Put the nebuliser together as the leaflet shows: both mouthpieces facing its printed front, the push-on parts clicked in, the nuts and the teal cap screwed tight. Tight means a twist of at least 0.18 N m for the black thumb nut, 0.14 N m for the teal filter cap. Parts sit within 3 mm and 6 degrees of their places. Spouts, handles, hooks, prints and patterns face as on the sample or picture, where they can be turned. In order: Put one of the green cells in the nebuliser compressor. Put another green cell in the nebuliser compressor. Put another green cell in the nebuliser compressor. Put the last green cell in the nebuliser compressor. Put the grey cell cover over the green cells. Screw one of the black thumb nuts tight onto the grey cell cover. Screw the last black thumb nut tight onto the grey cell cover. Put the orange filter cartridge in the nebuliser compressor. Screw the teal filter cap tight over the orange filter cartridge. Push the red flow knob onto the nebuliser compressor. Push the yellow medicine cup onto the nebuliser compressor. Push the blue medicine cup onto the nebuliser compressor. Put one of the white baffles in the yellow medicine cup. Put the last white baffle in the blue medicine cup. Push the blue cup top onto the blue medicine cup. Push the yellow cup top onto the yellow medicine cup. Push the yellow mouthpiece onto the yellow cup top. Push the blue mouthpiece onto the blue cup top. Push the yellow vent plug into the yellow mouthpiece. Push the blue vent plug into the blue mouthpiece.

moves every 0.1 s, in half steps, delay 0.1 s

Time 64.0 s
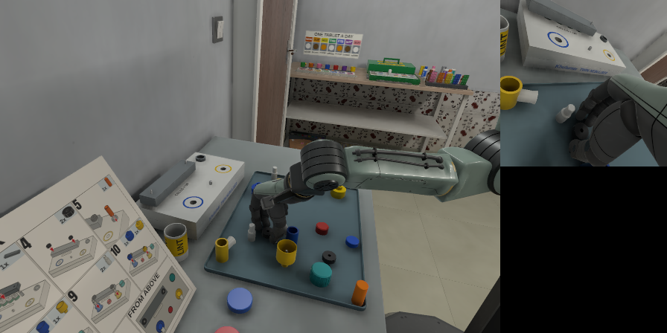C529 R516616387500600500455500589034t520530648i530583650m508583650r486548579e618560374

hold
Rt500501500m500498500
R501500502500498500500t500504500i500496500m500495500
R501500502500496500500
R502500499500500500500t500504500i500495500m500495500
R502500499500506500500t500503500i500495500m500495500
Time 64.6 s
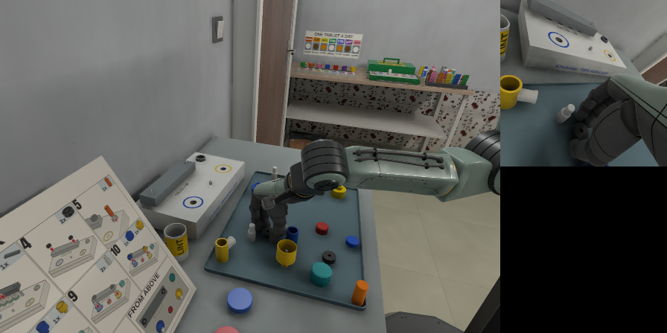C529 R516616387500600500454500589030t520531648i531581650m508580650r486549580e619560374

R500500500500502500500t500503500i500495500m500495500
Rt500503500i500495500m500495500
R500500500500498500500t500500501i500495500m500498500
Rt500499500i500498500m500501500
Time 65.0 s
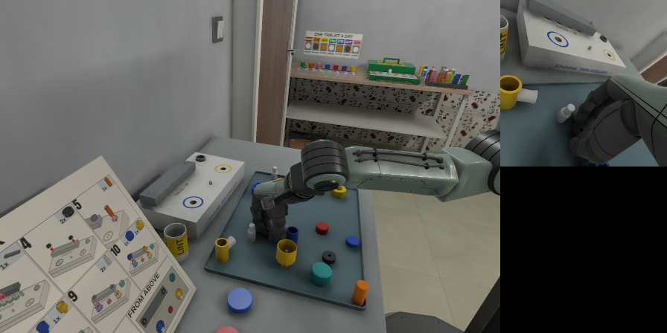C529 R516616387500600500455500589022t520534649i531576650m508575650r486549580e619560374

Rt500504499m500498499r500500499
Rt501510497i500498499m500496498r500500496
R500498500t501507498i500499499m500497499
R500480500500498500500t500505499r500500496
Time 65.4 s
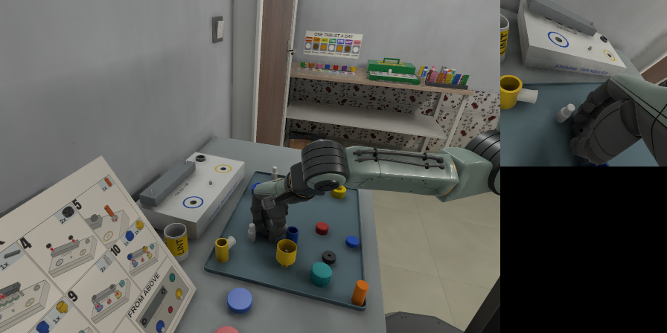C529 R516616387500600500455500589021t520534648i531574650m508574650r486549579e619560374

R498460501500494500500t500505499i499497499m500497499r500500497
R490442503500486500500t500506499i499496499m500496499r500500497
R476432505500476500500t500507499r500501497
R454424508500466500500t500508498r500501497
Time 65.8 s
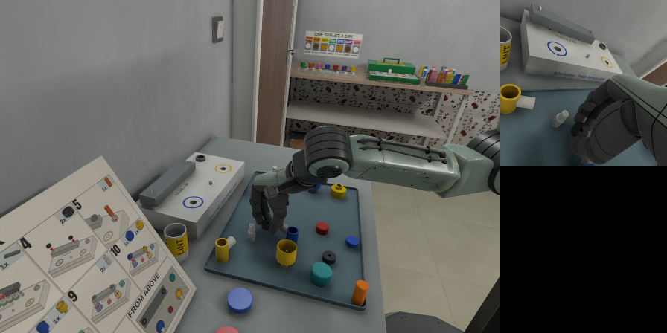C529 R514606387500600500448500585020t520535648i531574650m508574650r486549573e618560375

R436422511500458500500t500509498i499496499m500495498r500501497
R424430513500454500500t501510498i499495499r500501497
R416440513500450500500t501511498m500494498r500501497
R414450514501450502500
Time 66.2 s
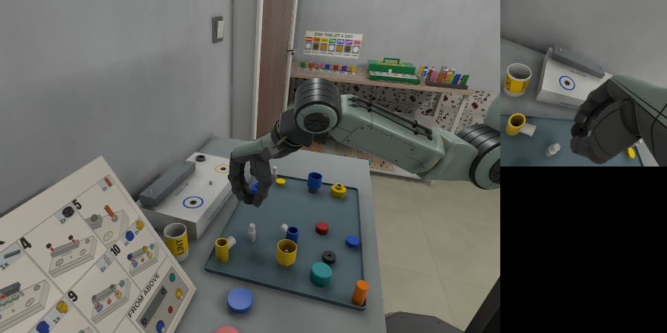C529 R500590390501600500423501564020t520535648i530574650m508574650r486550570e606556377

R417454515501450502500r500501498
R417456515498450501500
R414456514499450503500
R412454514499448503500
